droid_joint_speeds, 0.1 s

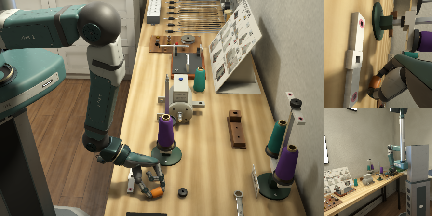R joints -23 70 124 -71 -57, 493 160 17, 65 -27 -71, 42 90 4, 15, tips 15 25 124, 15 66 125, 7 45 63. Torso joints 762. Base. Camera 914 -401 848, -46 65 -60, 81 58 0

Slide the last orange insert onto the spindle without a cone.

[0.00, 0.00, 0.00, 0.00, 0.00, 0.85, 0.000, -0.036, 0.005, -0.005, 0.036, 0.005, 0.000, 0.000, 0.000, 0.000, 0.000, 0.000, 0.00]
